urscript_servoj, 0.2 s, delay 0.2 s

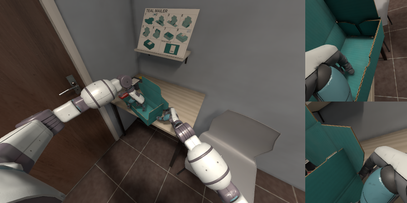R joints 42 23 -44 109 8 -40 86, 683 113 832, 21 81 -54, 98 -20 9, 35, tips 21 22 153, 21 99 154, 9 54 93. L joints 66 50 -44 93 77 -79 -47, 692 317 817, -6 24 -97, -26 93 25, 67, tips 22 2 153, 21 -117 154, 9 -54 93. Torso joints 462. Base. Head 18 44. Camera 201 24 1425, 69 22 -69, 30 -95 0
servoj([0.7414, 0.3929, -0.7665, 1.9053, 0.1472, -0.6958, 1.5070]) # right
rq_move(181) # right
set_thumb([0.021, 0.022, 0.153]) # right
set_index([0.021, 0.099, 0.154]) # right
set_middle([0.009, 0.054, 0.093]) # right
servoj([1.1464, 0.8767, -0.7629, 1.6234, 1.3471, -1.3874, -0.8146]) # left
rq_move(111) # left
set_thumb([0.022, 0.002, 0.153]) # left
set_index([0.021, -0.117, 0.154]) # left
set_middle([0.009, -0.054, 0.093]) # left
set_torso([0.462])
set_base([0.000, 0.000, 0.0000])
set_head([0.3061, 0.7639])

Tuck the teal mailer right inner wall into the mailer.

servoj([0.7489, 0.3779, -0.7686, 1.8933, 0.1424, -0.6979, 1.5057]) # right
rq_move(214) # right
set_thumb([0.023, 0.021, 0.154]) # right
set_index([0.022, 0.088, 0.154]) # right
servoj([1.1596, 0.8560, -0.8005, 1.6045, 1.2968, -1.4113, -0.7995]) # left
rq_move(95) # left
set_thumb([0.021, 0.002, 0.153]) # left
set_index([0.023, -0.133, 0.151]) # left
set_torso([0.461])
set_base([0.000, 0.000, 0.0003])
